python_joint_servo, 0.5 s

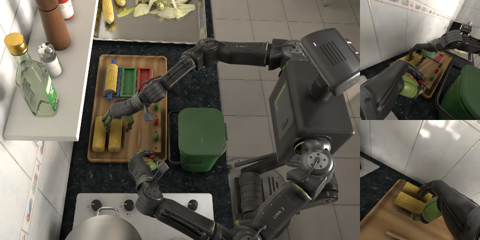R joints 77 14 -75 69 41 -59 61, 678 -2 75, 17 21 -96, 98 3 18, 52, tips 15 13 125, 24 81 126, 6 80 125, -10 40 66, -21 39 59. L joints 72 45 -63 74 124 -65 -1, 543 141 143, -41 -64 -65, -83 56 -3, 7, tips 15 -34 124, 24 -54 125, 7 -59 125, -10 -43 56, -22 -42 51. Torso joints 434. Base. Camera 520 642 1227, -6 -51 -86, -100 -1 7
right.servo_j([1.342, 0.252, -1.302, 1.204, 0.723, -1.028, 1.063])
right.gripper.move(0.052)
right.move_thumb(0.015, 0.013, 0.125)
right.move_index(0.024, 0.081, 0.126)
right.move_middle(0.006, 0.080, 0.125)
right.move_ring(-0.010, 0.040, 0.066)
right.move_little(-0.021, 0.039, 0.059)
left.servo_j([1.250, 0.794, -1.102, 1.298, 2.167, -1.134, -0.013])
left.gripper.move(0.007)
left.move_thumb(0.015, -0.034, 0.124)
left.move_index(0.024, -0.054, 0.125)
left.move_middle(0.007, -0.059, 0.125)
left.move_ring(-0.010, -0.043, 0.056)
left.move_little(-0.022, -0.042, 0.051)
torso.move(0.434)
base.move(0.000, 0.000, 0.000)

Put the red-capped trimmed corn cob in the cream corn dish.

right.servo_j([1.280, 0.243, -1.314, 1.172, 0.669, -0.967, 1.077])
right.gripper.move(0.043)
right.move_thumb(0.015, 0.018, 0.125)
right.move_index(0.024, 0.076, 0.125)
right.move_middle(0.006, 0.075, 0.125)
right.move_ring(-0.010, 0.040, 0.065)
right.move_little(-0.021, 0.039, 0.060)
left.gripper.move(0.000)
left.move_thumb(0.015, -0.050, 0.118)
left.move_index(0.022, -0.047, 0.122)
left.move_middle(0.006, -0.048, 0.120)
left.move_little(-0.021, -0.042, 0.051)
